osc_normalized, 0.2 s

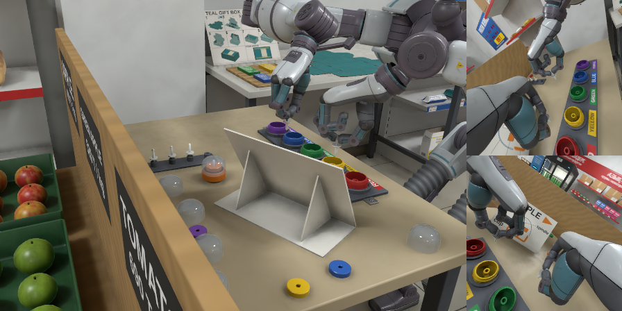R 685 41 114, 10 5 -99, 90 41 11, 0, tips 24 46 132, 28 67 135, 9 55 79. L 652 196 106, 8 -8 -99, -66 74 -11, 0, tips 24 -46 133, 28 -67 135, 9 -55 79. Base. Camera 1214 884 477, -38 -82 -43, -91 42 1

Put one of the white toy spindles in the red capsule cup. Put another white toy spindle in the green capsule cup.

[-0.237, 0.061, -0.069, 0.005, 0.003, -0.077, 1.00, 0.000, 0.000, 0.000, 0.000, 0.000, 0.000, 0.000, 0.000, 0.000, -0.129, 0.141, -0.060, -0.008, 0.002, -0.022, 1.00, 0.000, 0.000, 0.000, 0.000, 0.000, 0.000, 0.000, 0.000, 0.000, 0.000, 0.000, 0.000]
